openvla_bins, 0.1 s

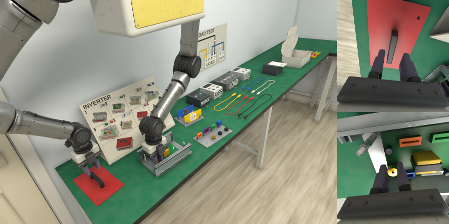R -50 205 939, 10 85 52, 72 -42 55, 20. L -312 227 873, 11 85 51, 67 -44 59, 34. Base. Camera 694, -10 -85 -52

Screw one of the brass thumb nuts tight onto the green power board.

128 128 128 133 166 151 40 128 128 128 128 128 128 91 128 128 128
